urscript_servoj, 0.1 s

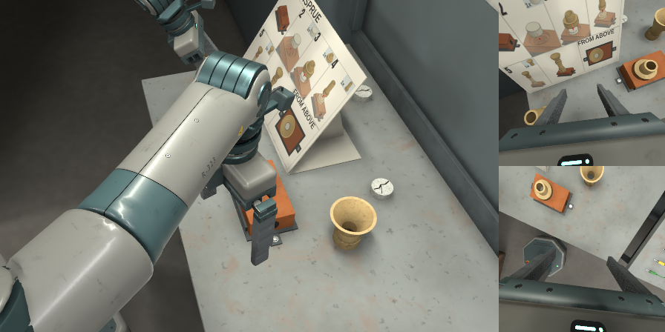R joints -5 118 17 116 120 -87 31, 428 -465 306, 0 0 -100, 0 -100 0, 128. L joints 95 21 -94 102 -110 68 -124, 683 -30 158, 43 -26 -86, -50 -86 0, 76. Torso joints 646. Camera 194 -828 942, 38 53 -76, 83 -56 2
servoj([-0.0870, 2.0619, 0.2964, 2.0300, 2.0930, -1.5146, 0.5397]) # right
rq_move(0) # right
servoj([1.6653, 0.3699, -1.6378, 1.7811, -1.9224, 1.1941, -2.1669]) # left
rq_move(104) # left
set_torso([0.646])

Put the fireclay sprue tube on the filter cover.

servoj([-0.0871, 2.0623, 0.2961, 2.0298, 2.0922, -1.5149, 0.5395]) # right
servoj([1.6653, 0.5055, -1.6336, 1.7920, -1.8791, 1.1638, -2.2967]) # left
